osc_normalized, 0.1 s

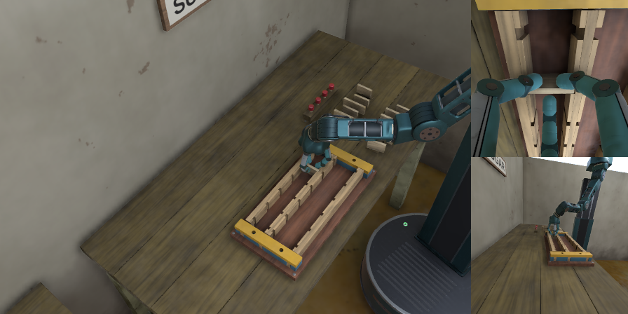R 401 -359 64, 3 1 -100, 29 96 2, 24, tips 0 -19 151, 16 9 151, -20 11 152. Base. Camera 1109 301 1260, -34 -55 -77, -80 60 -7

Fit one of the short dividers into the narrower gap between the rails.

[0.001, 0.002, 0.009, 0.000, 0.000, 0.000, 0.59, 0.000, -0.008, 0.007, 0.012, 0.009, 0.008, 0.000, 0.000, 0.000, 0.000, 0.000, 0.000]
